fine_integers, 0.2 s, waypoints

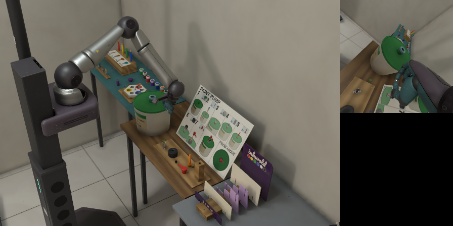R 530 -47 193, 16 -1 -99, 14 99 1, 2, tips 17 34 106, 18 57 108, 6 45 64, -10 43 57, -22 41 52. Base. Camera -455 -1517 1439, 46 68 -58, 83 -56 0
53045,-4666,19277,2141,29719,-16,159,1738,3427,10593,1848,5697,10760,649,4475,6439,-962,4260,5712,-2167,4090,5217,0,0,0

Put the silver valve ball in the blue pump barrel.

53241,-1979,26086,1945,28959,-85,0,1754,3693,10464,1895,5352,10605,649,4484,6442,-972,4195,5733,-2137,4092,5214,-8,-13,1
